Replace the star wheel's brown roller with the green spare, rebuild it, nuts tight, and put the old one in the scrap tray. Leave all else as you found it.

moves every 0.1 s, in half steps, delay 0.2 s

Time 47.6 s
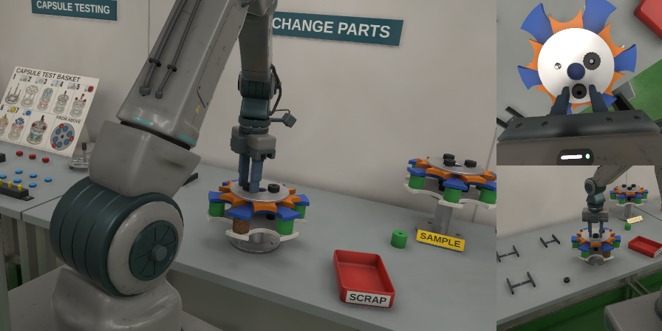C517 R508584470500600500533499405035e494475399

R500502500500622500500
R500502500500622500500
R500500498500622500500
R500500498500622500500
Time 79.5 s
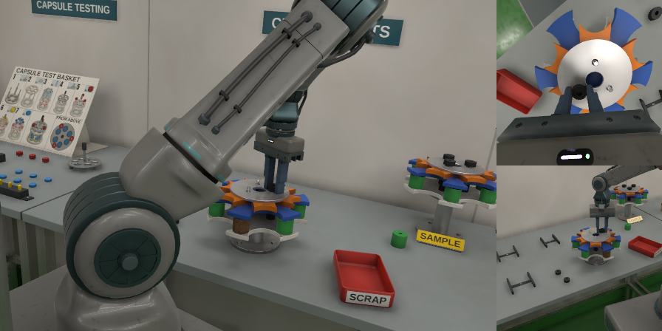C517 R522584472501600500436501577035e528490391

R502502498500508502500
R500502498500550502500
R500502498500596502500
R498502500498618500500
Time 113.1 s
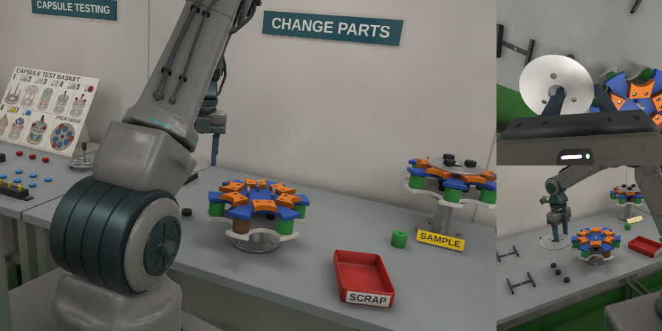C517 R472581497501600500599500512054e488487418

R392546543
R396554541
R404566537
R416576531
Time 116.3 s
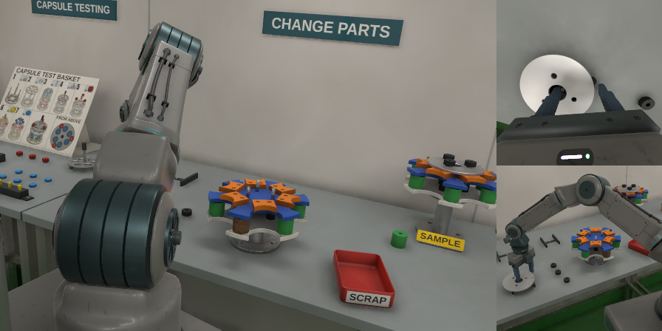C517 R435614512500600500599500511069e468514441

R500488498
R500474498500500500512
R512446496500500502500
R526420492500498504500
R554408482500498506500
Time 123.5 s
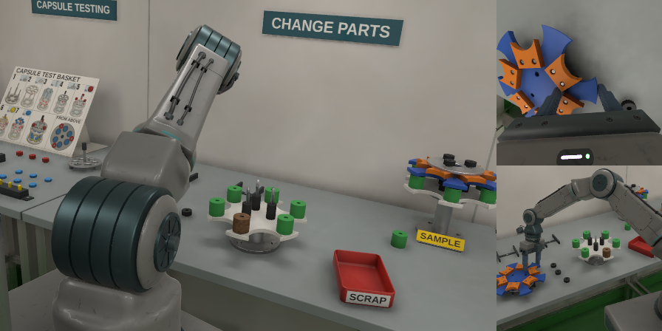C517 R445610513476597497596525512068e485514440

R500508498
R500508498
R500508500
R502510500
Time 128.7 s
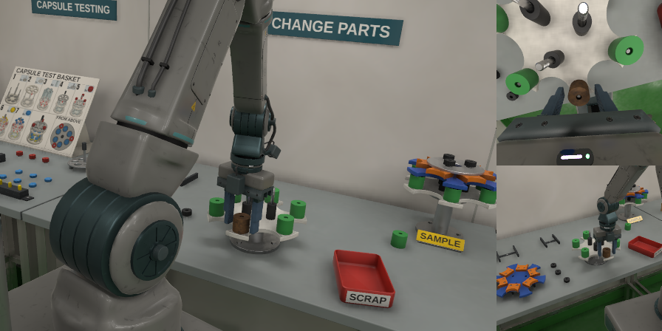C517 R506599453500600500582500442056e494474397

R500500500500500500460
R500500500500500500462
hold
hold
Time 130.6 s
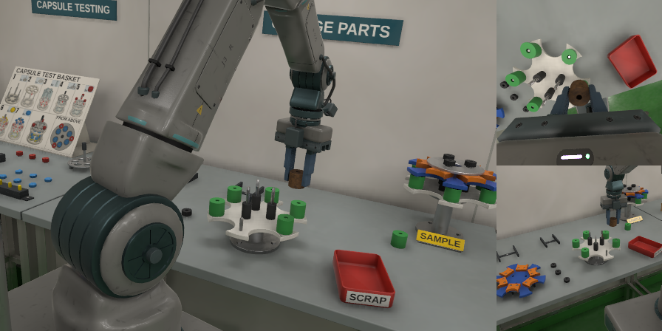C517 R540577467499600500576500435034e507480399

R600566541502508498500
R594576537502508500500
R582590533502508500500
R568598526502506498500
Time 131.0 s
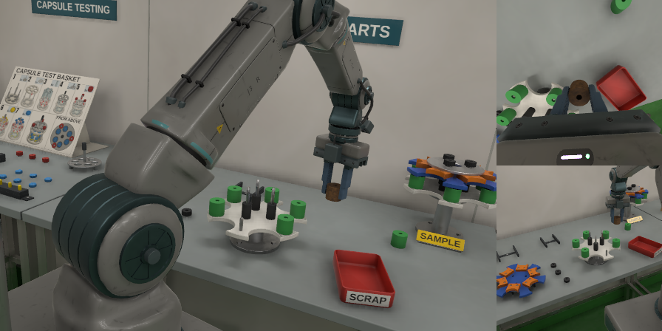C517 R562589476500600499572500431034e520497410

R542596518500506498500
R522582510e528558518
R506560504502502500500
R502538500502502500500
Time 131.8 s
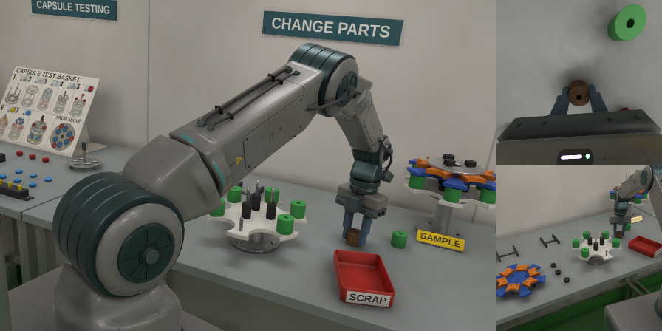C517 R575616481500600500568500427034e530517417

hold
R500500500
hold
hold
hold
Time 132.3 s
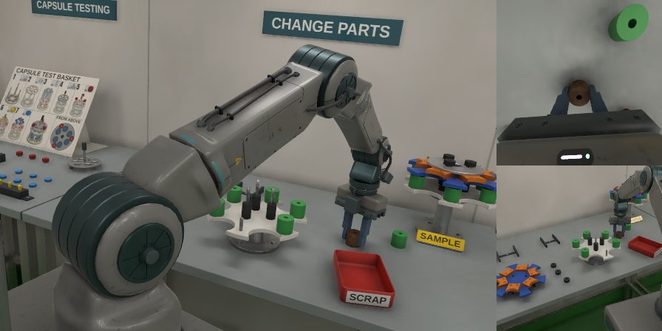C517 R575616481500600500569500427034e530517417

R500500500500500500522
hold
hold
hold
R500500500
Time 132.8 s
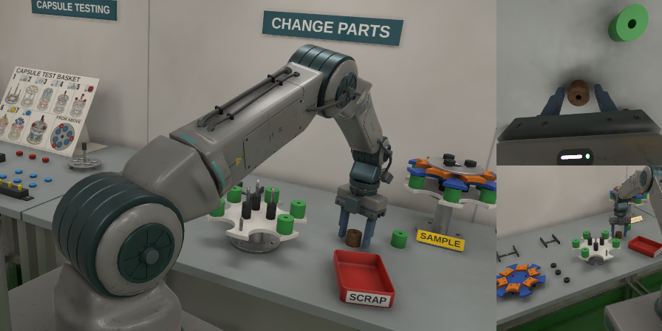C517 R575616481500600500569500427056e530517417

R500498500
R498492500
R498478500
R500462500
R526448500510500490500
R562440502522500476500
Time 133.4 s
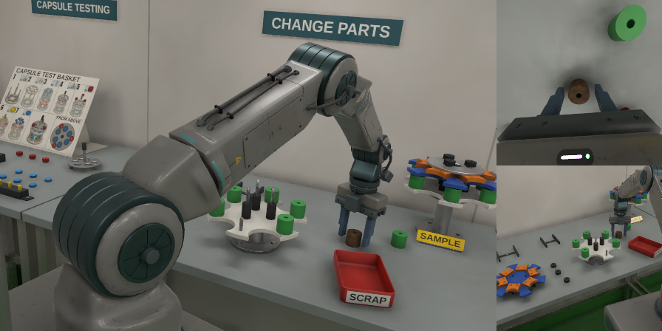C517 R575613481500600500568500427056e530514417

R598450501530500466500
R620474501534500462500
R604498501530500468500
R568512500522500478500
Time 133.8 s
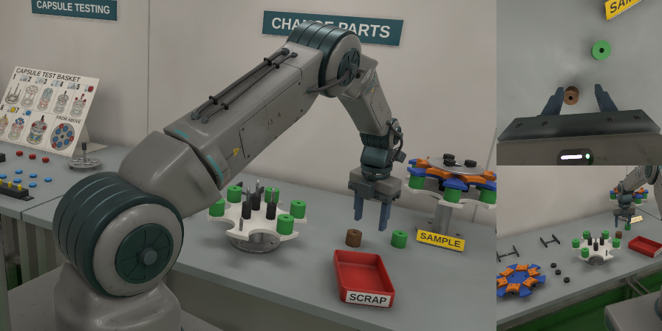C517 R590603481518597516569500427056e531507410

R532512500512500488500
hold
R502500500
hold
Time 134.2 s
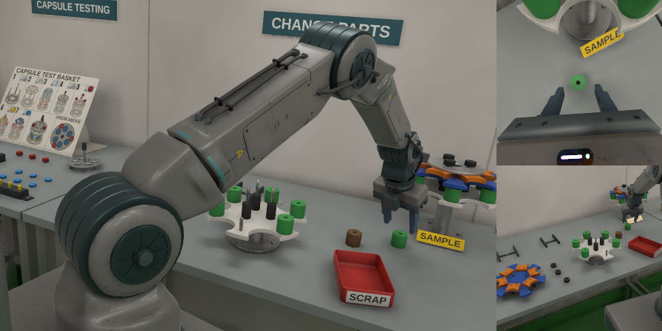C517 R602604481531591529569500427056e533508407

hold
R502510504
R502522506
R506536510
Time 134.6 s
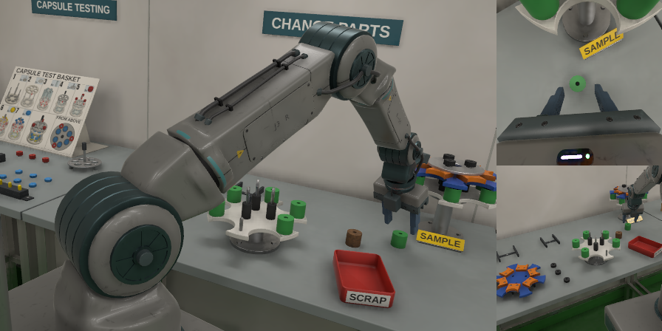C517 R603605481531591529569500427056e533508408

R510544514
R512542514
R510536510
R506522506
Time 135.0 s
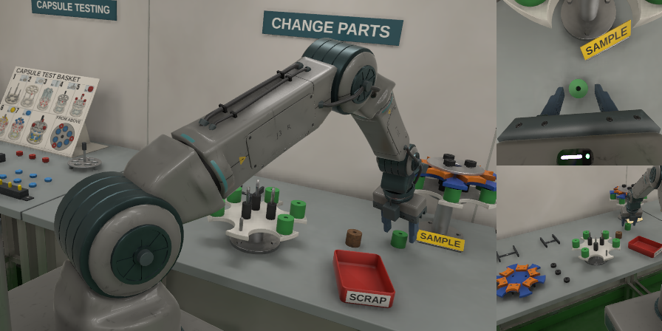C517 R604613484531591529569500427056e536515411

hold
hold
R500498500500500500460
R500500500500500500460
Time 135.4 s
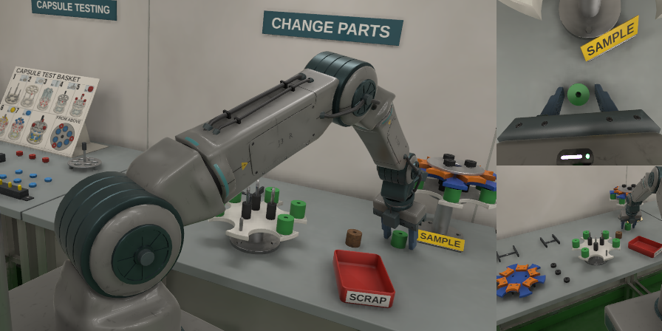C517 R605616485531591529569500427056e536518412

R500500500500500500460
R500500498500500500490
R500500498500500500490
R500500500500500500490
hold
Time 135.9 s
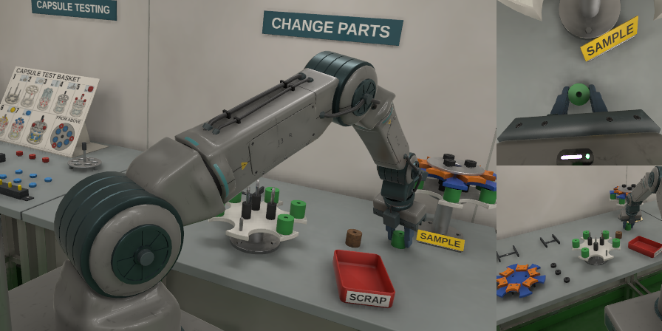C517 R605616485531591529569500427034e536518412

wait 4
R494484494
R486466488
R470440480500498500500
R450426474500496500500
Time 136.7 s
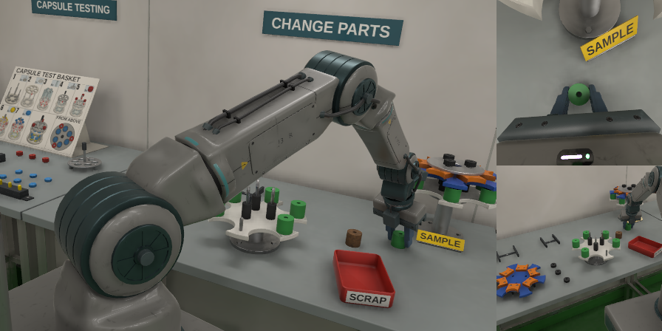C517 R605614484531591529569500427034e535515411

R428418468500494500500
R408422465498494500500
R396430465498494500500
R388440465498494502500
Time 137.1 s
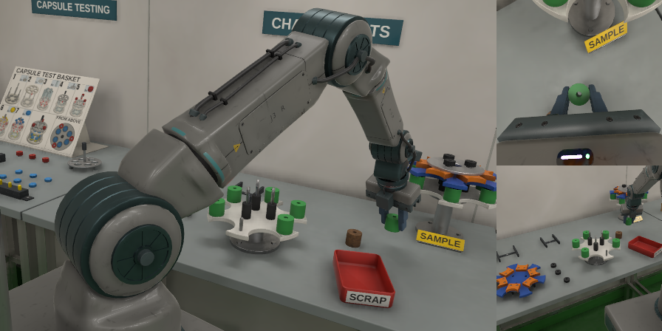C517 R593599478530590530571500429034e525495404

R386448463500494502500
R382454465500492500500
R380460465498492500500
R378464467498494502500
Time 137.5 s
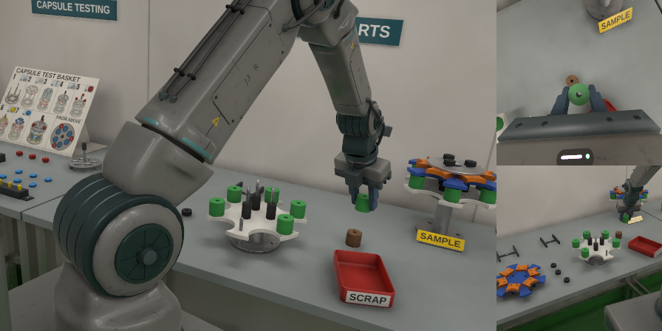C517 R569586470529590532574500432034e508479395

R376470467498494502500
R374476467498492500500
R374484467498492500500
R374492467500494500500
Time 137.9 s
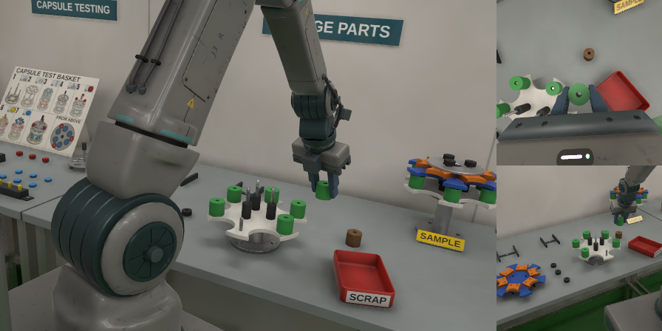C517 R544579463527591533577500436034e491468386

R376506467500494500500
R380520469500494502500
R408540477498494502500
R440554486
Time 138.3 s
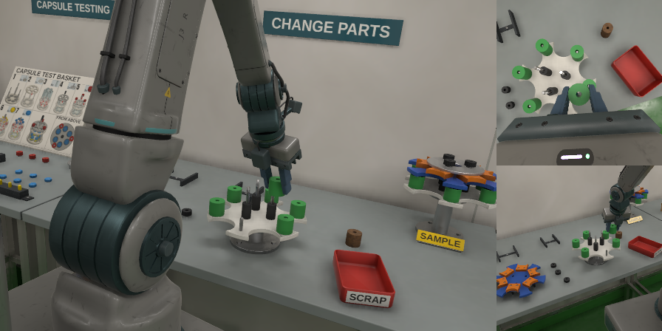C517 R517579457526590534580500440034e478464378

R472550496
R490536498e500508530
R500518498
hold
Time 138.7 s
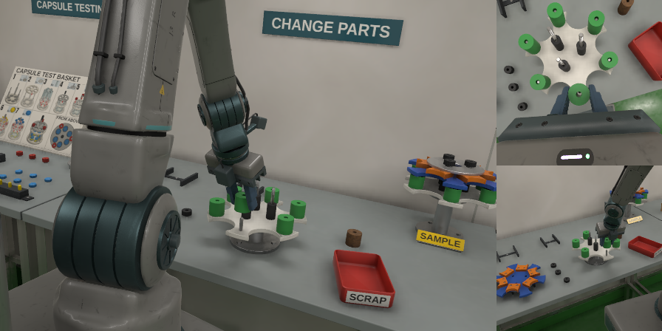C517 R506588454525591534581500441034e475465384

R500498502500498500500
hold
hold
R500500500
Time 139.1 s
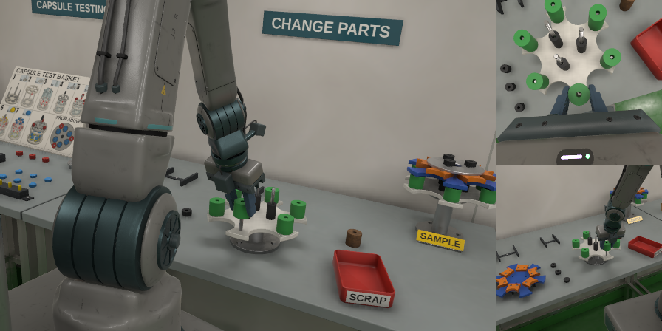C517 R506590454525591534581500442034e476466385

R500502500
R500506498
R500508498
R498510500
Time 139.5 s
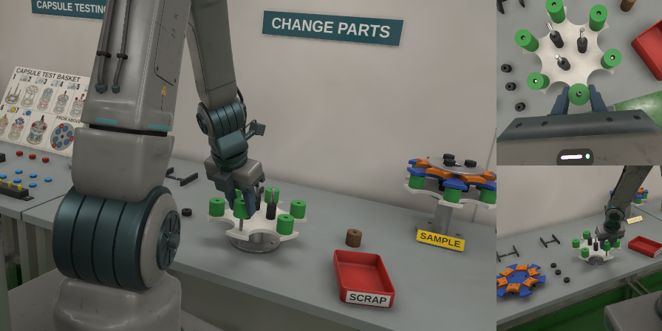C517 R506590454525591534581500442034e475466386

R500510500
R500512500
R498514498
R498512498
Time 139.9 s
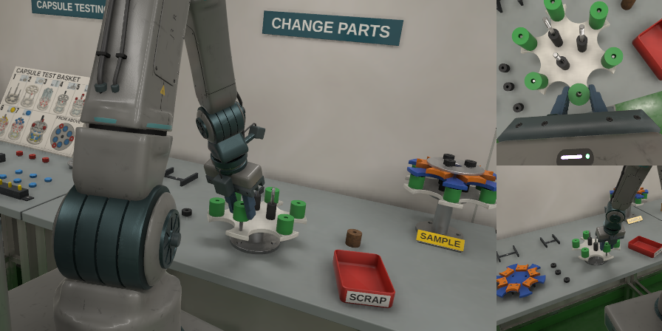C517 R507592454525591534581500442034e474467388

R498512498
R500512498
R500512498
R500510498
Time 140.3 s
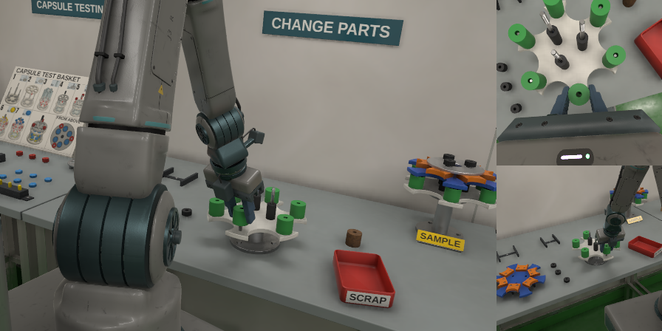C517 R506594454525591534581500442034e472468391

R500512498
R498512498
R498512498
R500512498
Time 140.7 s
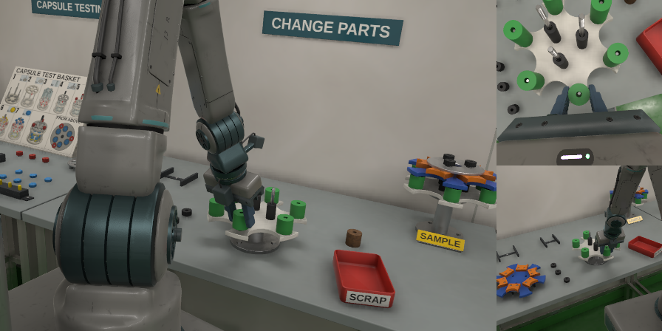C517 R506597454525591534581500442034e470469394

R500512498
R500512498
R500500498
hold
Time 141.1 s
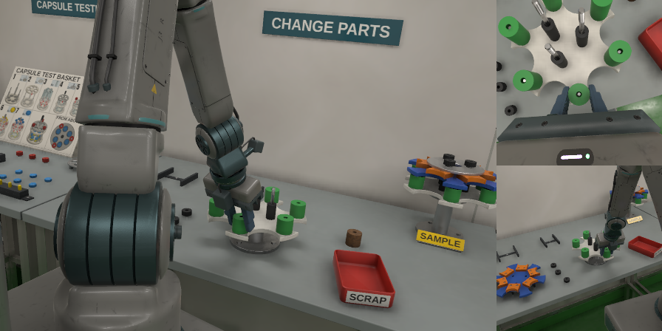C517 R507598454525590535581500442034e467470397

hold
hold
R498500500
hold
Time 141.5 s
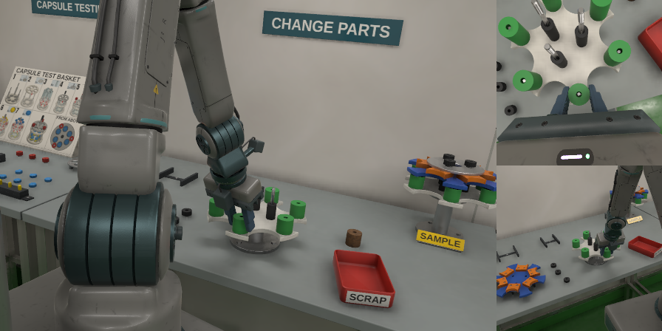C517 R507598454525591534581500442034e468470396

R498500498500500500522
hold
hold
hold
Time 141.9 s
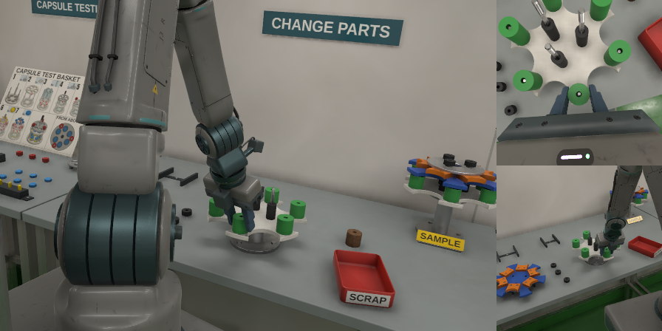C517 R506598454525591534581499442056e468470396

R500496498
R498486496
R494472490
R488460486
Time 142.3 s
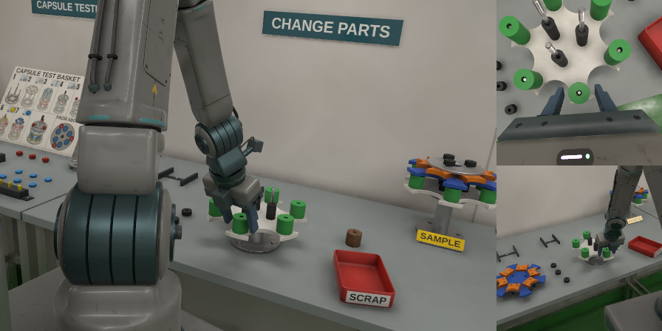C517 R506597453525591534581499442056e469469394

R478454494500496502526
R464454512498490506500
R446460538494482512500
R424472566492474516500
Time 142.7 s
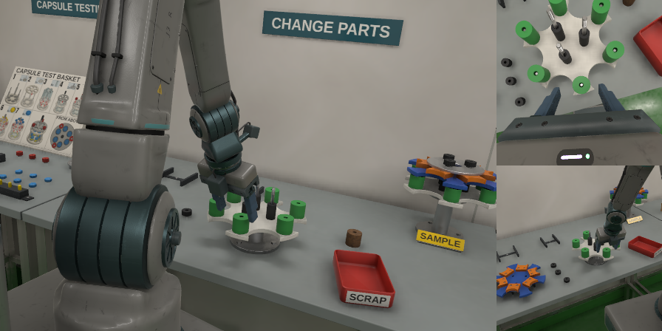C517 R501588453522591534583501444082e475465382

R407484587490470518500e520514544
R405494597488468518500
R405502599488468518500
R411508599488468516500
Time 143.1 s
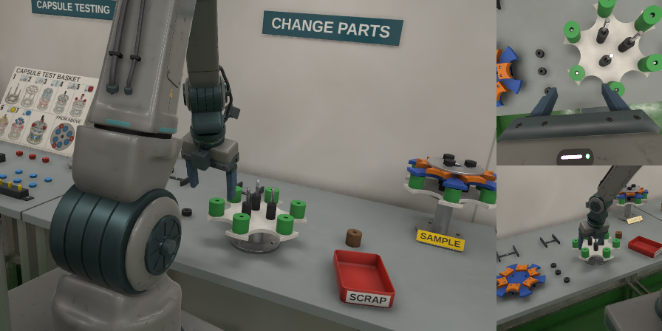C517 R484584469505595530592507462082e480467389

R413514599488468516500
R413520597488468516500
R417524595486468514500
R419532593486468512500
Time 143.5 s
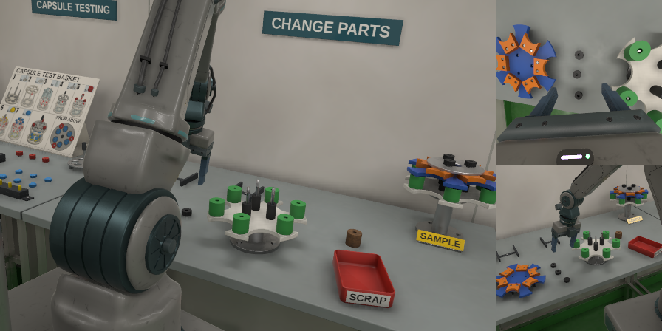C517 R467586488490597521597514481082e484475403

R425542590486470512500
R436554578486472510500
R454558560488474508500
R472548534492482506500
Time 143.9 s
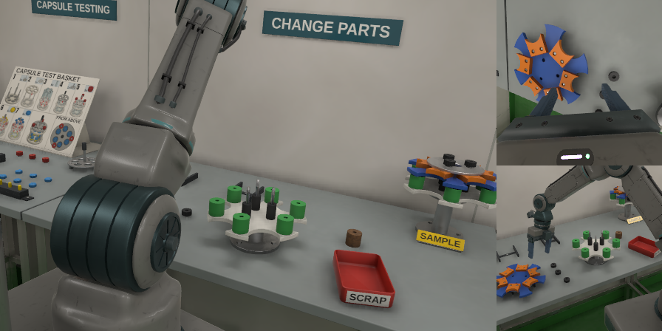C517 R449595508477597503597523503082e485499431

R490532514496490504500
R498514502
hold
hold
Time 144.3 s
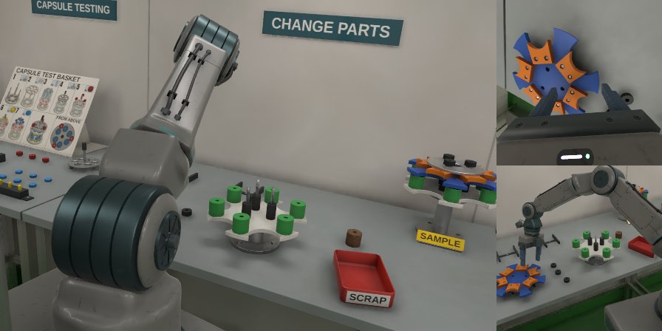C517 R445603513474597496596526512082e483510438

hold
hold
R500516500
R500532500
R502540500500498500500
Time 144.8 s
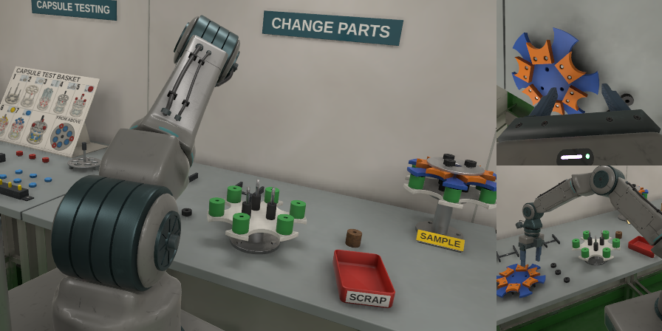C517 R445603513474597497596526512082e484511439

R502536500
R502522500
R500508500500500500460
R500500500500500500460
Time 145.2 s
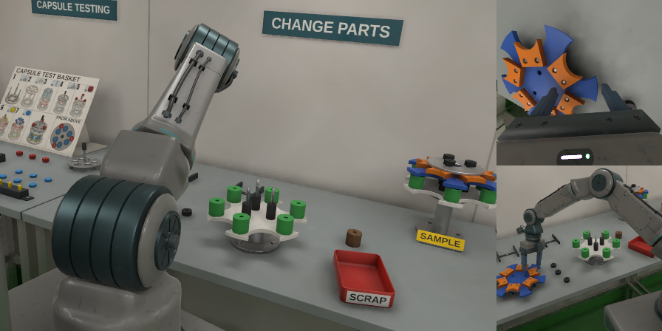C517 R446611513474597496596526512082e484514440

R500502500500500500460
R500500500500500500460
R500500500500500500460
hold
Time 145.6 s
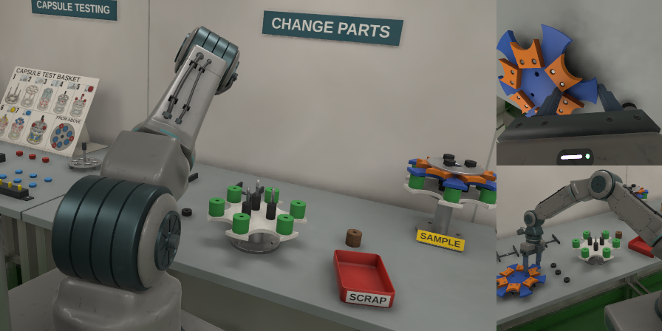C517 R446612513474597496596526512068e484515441

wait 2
R500486500
R502468498
R510438496
R526416488
R552408480
R574412468e550444450
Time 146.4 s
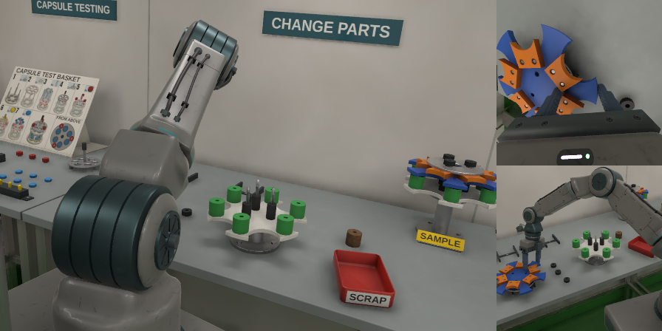C517 R447603513476597497596525513068e485508437

R594422463
R602434459
R606446457
R608452455
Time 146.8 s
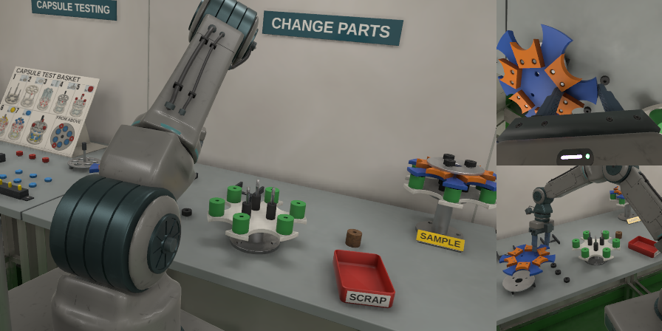C517 R464586506475597497596525512068e495496426

R612458455
R614466455
R614472455500502500500
R616476453
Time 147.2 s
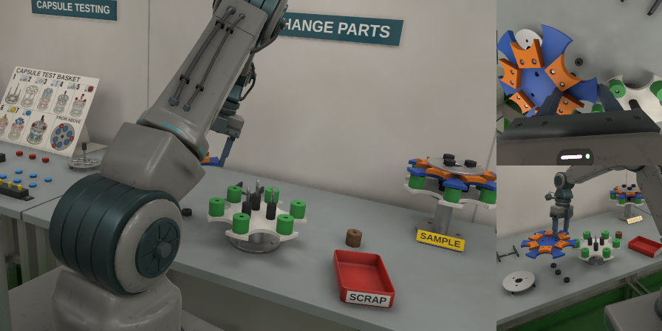C517 R487577496475597496596525512068e504490415

R616480453
R616486453
R616494455
R610502455
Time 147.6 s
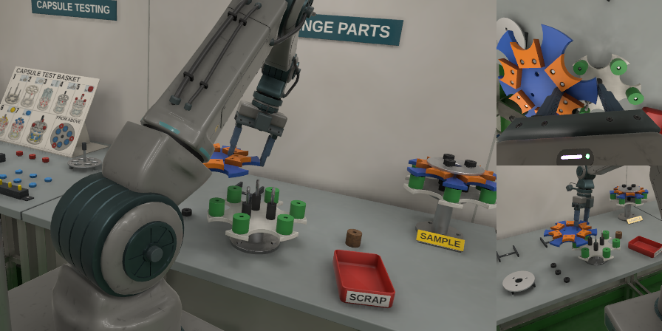C517 R511573487475597497596525512068e512487406

R590518463e544518478
R562528474
R530530488
R508526496
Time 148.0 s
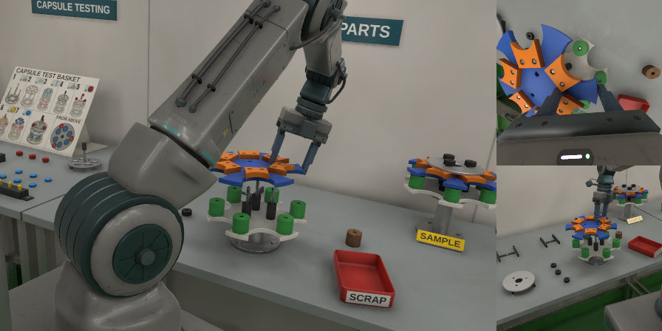C517 R533575478475597497596525512068e520490401

R498514500
hold
hold
hold
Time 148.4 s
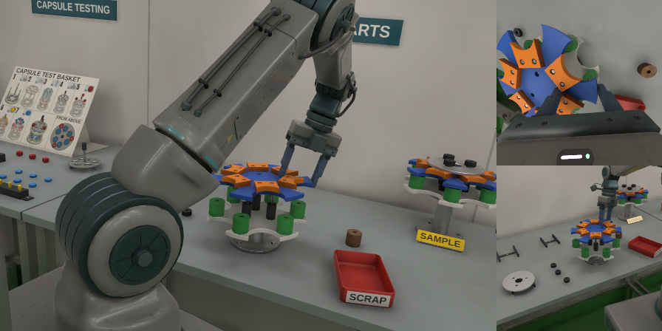C517 R535580477476597497596525512068e522491402

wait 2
R498500498500500504500
R498502498500500506500
R498506500
R500508500
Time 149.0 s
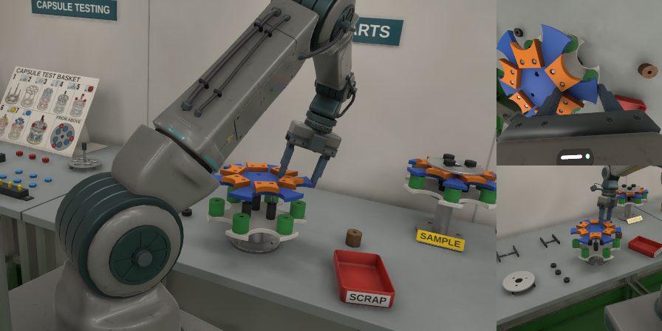C517 R535580477475597497596526512068e522492402

R500508500
R500508500
R500508500
R498508498
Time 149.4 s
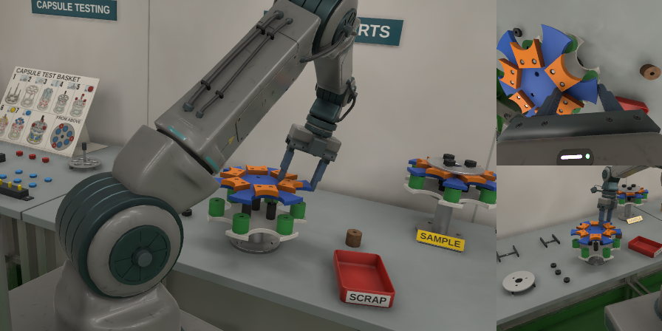C517 R535583477474597497596526512068e523493403

R498508498
R500508500
R500508500
R498510500
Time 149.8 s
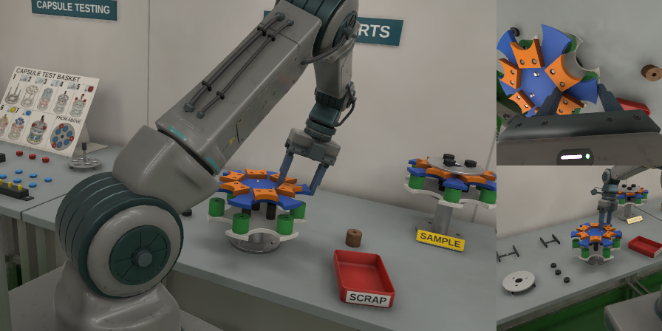C517 R535585477474597497596526512068e523493403

R498510498
R500508500
R500508500
R498508498
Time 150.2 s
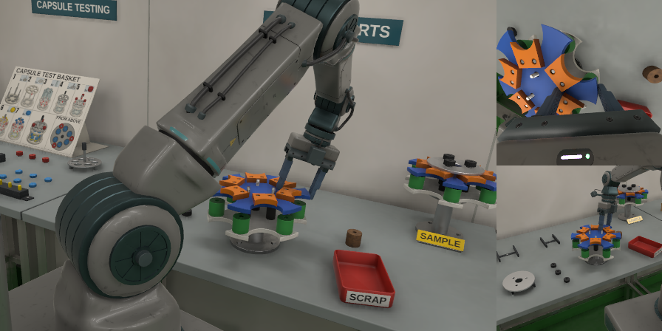C517 R535588477474597497596526512068e524494404

R498508498
R500508498
R500508500
R500508500
